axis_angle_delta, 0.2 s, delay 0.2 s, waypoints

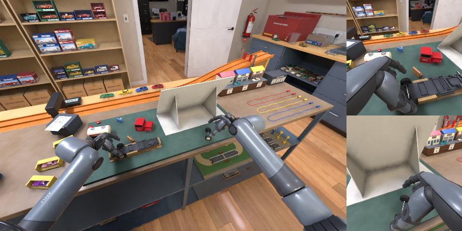R 695 -10 83, -8 63 -77, 100 4 -7, 59, tips 17 -4 124, 28 97 125, 6 44 75, -13 40 67. L 451 394 79, 33 -41 -85, -71 -70 6, 53, tips 17 1 124, 28 -93 125, 6 -44 75, -13 -40 66. Base. Camera 132 25 618, 73 23 -65, 29 -96 0

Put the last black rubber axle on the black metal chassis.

right position: 0.3 0.3 -1.3; rotation: -0.09 -0.70 -0.71 0.3; gripper: 5.8; thumb: 0.0 -0.1 0.0; index: 0.0 0.0 0.0; middle: 0.0 -0.1 0.1; ring: 0.0 0.0 0.0
left position: 7.1 3.0 4.6; rotation: 0.78 -0.48 -0.40 21.0; gripper: 5.1; thumb: 0.0 -0.2 0.0; index: -0.1 0.2 0.0; middle: 0.0 0.0 -0.1; ring: 0.0 0.0 -0.1
base: 0.0 0.0 0.0
